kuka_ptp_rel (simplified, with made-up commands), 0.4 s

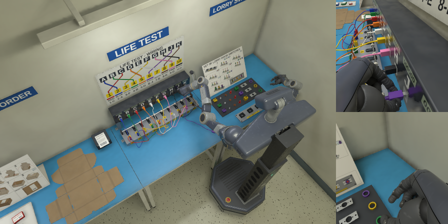R joints 81 23 -17 104 46 -87 16, 394 -504 178, 49 41 -77, 64 -77 0, 12, tips 15 28 124, 15 66 125, 6 44 74, -10 40 67, -21 39 60. L joints -7 66 -33 36 -20 -89 128, 733 174 179, 57 6 -82, 6 -100 -4, 1, tips 15 -36 124, 17 -58 125, 7 -45 63, -10 -43 56, -22 -42 51. Torso joints 601. Base. Camera -358 858 1855, 48 -25 -84, -52 -85 -5

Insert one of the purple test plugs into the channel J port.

R: PTP_REL {A1 -0.17, A2 0.07, A3 -0.10, A4 -0.16, A5 -0.16, A6 0.16, A7 0.11}
L: PTP_REL {A1 -6.41, A2 8.56, A3 1.38, A4 -19.36, A5 -0.18, A6 3.40, A7 8.10}
L: GRIP(0.2)
L: SET_thumb({thumb_x 2.7, thumb_y -15.4, thumb_z -9.4})
L: SET_index({index_x 3.6, index_y 16.5, index_z -11.7})
L: SET_little({little_x -0.3, little_y 0.0, little_z 1.1})
